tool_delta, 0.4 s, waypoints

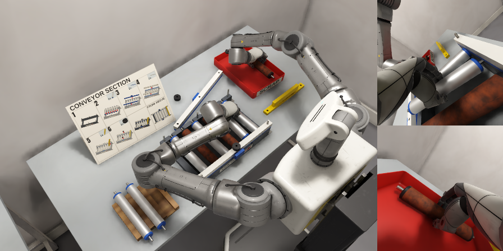R 326 1273 1310, 27 94 20, 75 -34 57, 33, tips 14 25 134, 24 74 135, 6 74 134, -11 74 131. L 149 1228 898, -1 98 20, -77 12 -63, 33, tips 14 -24 134, 25 -73 135, 7 -73 135, -12 -74 131. Base. Camera 1303, -2 82 58, 100 3 0

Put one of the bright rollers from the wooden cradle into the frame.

R500500500500500500485t500542483i499477492m500487495r500494498 L512499500500503500485t503457483i497524491m500512496r500506498 B500500500
